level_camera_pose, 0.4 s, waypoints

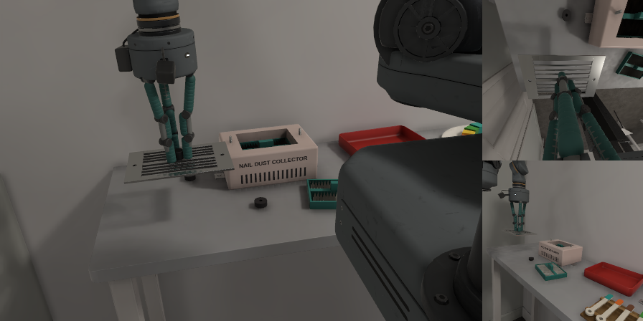R -123 285 625, 1 100 1, 59 -1 81, 17. Camera 417, -2 44 90, 100 5 0
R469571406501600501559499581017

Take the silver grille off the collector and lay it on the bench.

R465585402501600500559499581012
